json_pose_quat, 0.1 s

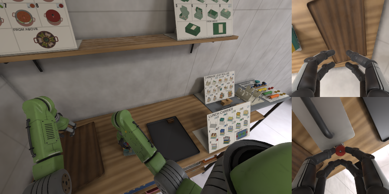R 455 -26 1016, 0 0 -100, -58 -82 0, 19, tips 17 -17 146, 18 18 146, -18 4 146, -18 -5 145. L 592 290 1110, 17 3 -99, 16 99 6, 27, tips 18 21 147, 18 -21 147, -18 -22 147, -18 22 147. Base. Camera 114 -28 1675, 72 -25 -65, -32 -95 0
{"right": {"position": [0.455, -0.026, 1.016], "rotation": [0.001, 0.953, -0.302, -0.001], "gripper": 0.019, "thumb": [0.017, -0.017, 0.146], "index": [0.018, 0.018, 0.146], "middle": [-0.018, 0.004, 0.146], "ring": [-0.018, -0.005, 0.145]}, "left": {"position": [0.592, 0.290, 1.110], "rotation": [0.083, 0.082, 0.993, 0.022], "gripper": 0.027, "thumb": [0.018, 0.021, 0.147], "index": [0.018, -0.021, 0.147], "middle": [-0.018, -0.022, 0.147], "ring": [-0.018, 0.022, 0.147]}, "base": [0.000, 0.000, 0.000]}

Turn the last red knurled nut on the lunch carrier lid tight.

{"right": {"position": [0.457, -0.022, 1.015], "rotation": [-0.003, 0.922, -0.388, -0.002], "gripper": 0.004, "thumb": [0.018, 0.016, 0.128], "index": [0.016, -0.029, 0.114], "middle": [-0.018, -0.040, 0.108], "ring": [-0.018, 0.036, 0.111]}, "left": {"thumb": [0.018, 0.022, 0.147], "ring": [-0.018, 0.021, 0.147]}}
